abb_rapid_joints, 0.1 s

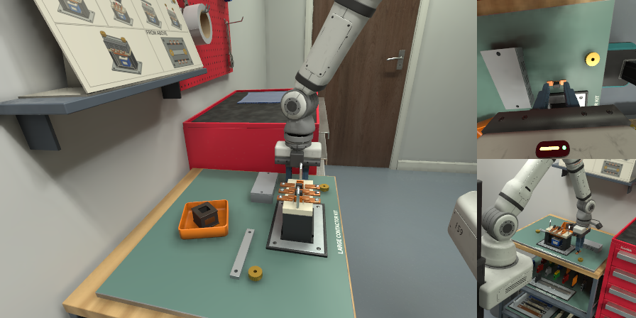R joints 19 32 119 1 29 -112, 491 -148 846, 1 0 -100, -100 -5 -1, 28. Torso joints 483. Base. Camera 429 458 1199, 31 -86 -40, -95 -31 -7
MoveAbsJ [19.2,31.6,119.4,0.6,28.8,-112.3], vmax, fine, tool0;
g_MoveTo 27.7;
Set_torso [483.2];
Set_base [0.0,0.0,0.0];

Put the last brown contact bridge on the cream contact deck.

MoveAbsJ [19.2,32.7,119.4,0.7,27.6,-112.4], vmax, fine, tool0;
